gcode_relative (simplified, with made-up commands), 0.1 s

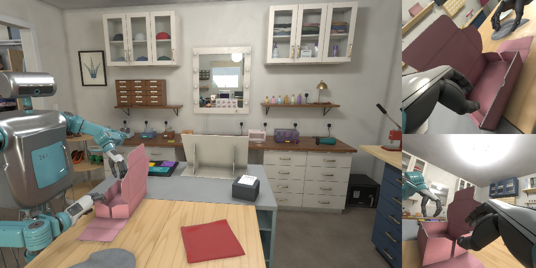R 490 -223 115, -1 86 -51, 63 40 67, 39, tips 15 20 124, 21 74 126, 4 74 125. L 453 51 119, 8 -5 -100, -91 40 -9, 30, tips 15 -24 125, 21 -69 125, 4 -69 125. Base. Camera 1005 -979 585, -12 97 -22, 99 12 -1

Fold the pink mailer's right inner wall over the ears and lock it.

T1 G91 G1 X-0.9 Y-5.0 Z0.1 A-2.0 B-3.3 C1.7 S39.2
T2 G91 G1 X-2.7 Y-4.3 Z0.1 A0.3 B0.2 C3.8 S30.5
